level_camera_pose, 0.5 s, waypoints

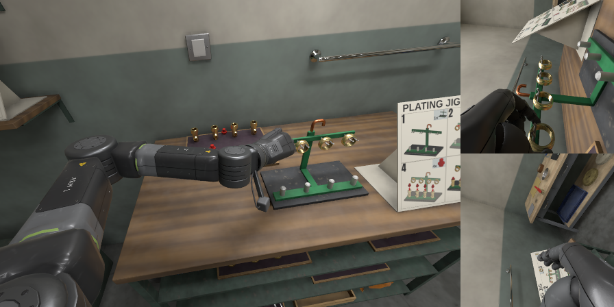R 412 -22 74, 16 -10 98, 90 43 -10, 96, tips 15 -12 123, 21 106 124, 4 106 125, -13 107 122, -28 104 102. L 120 354 458, 14 59 79, -92 38 -12, 24, tips 16 -19 125, 15 -72 126, 7 -45 63, -10 -43 56, -22 -42 51. Base. Head 33 32. Camera 1317, -4 61 79, 100 6 0
R603495269516490598590543490096t500500500i500500500m500500500r500500500l500500500 L530588365514559579408538488024t500500500i500500500m500500500r500500500l500500500 B500500500 E500500

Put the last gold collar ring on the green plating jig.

L530589365514559579408538488031t500504500i500494500m500501504r500500502l500501502 E499500
